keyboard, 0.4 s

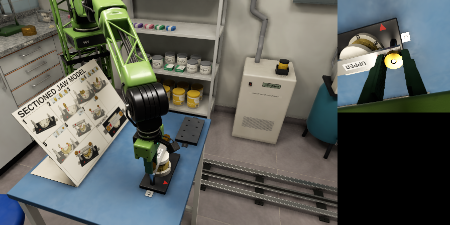R -56 566 512, 0 100 0, -31 0 -95, 27. Base. Camera 1513, 0 57 82, 100 1 0

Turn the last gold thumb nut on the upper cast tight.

> i1 e35 x27
